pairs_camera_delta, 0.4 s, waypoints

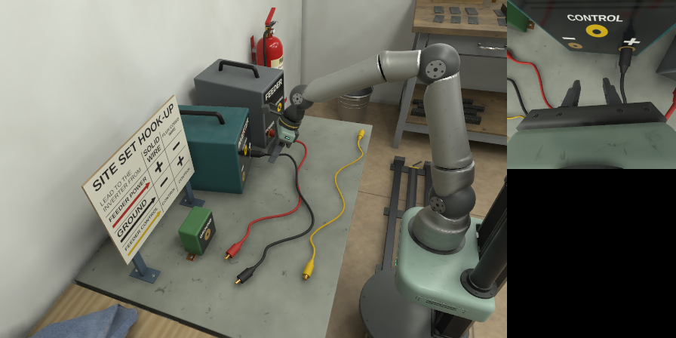R 61 -46 1173, -38 76 52, -1 -57 82, 42. Base. Camera 857, -7 -74 -67

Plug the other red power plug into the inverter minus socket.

position x=-50 y=+97 z=-98 rotation rx=+1.7 ry=-19.7 rz=-16.9 | base forward=+0 left=+0 turn_left=+0.0
